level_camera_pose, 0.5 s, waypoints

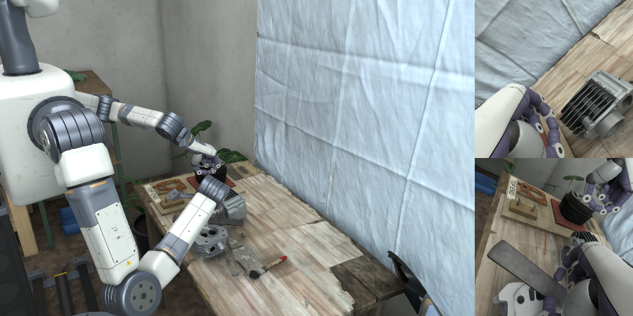R -102 686 1000, -7 99 13, -6 -13 99, 13, tips 19 28 107, 18 65 108, 6 45 63, -10 43 56, -22 42 51. L -104 616 1179, 4 100 3, -94 5 -35, 0, tips 17 -39 106, 20 -51 108, 7 -44 68, -10 -41 61, -21 -40 55. Base. Camera 764, 0 42 91, 100 0 0
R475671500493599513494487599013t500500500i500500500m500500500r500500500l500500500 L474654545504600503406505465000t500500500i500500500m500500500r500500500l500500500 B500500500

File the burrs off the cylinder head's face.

R472674483492598518494482598000t501525485i506473481m500499500r500499500l501500501 Lt500499499i499502499
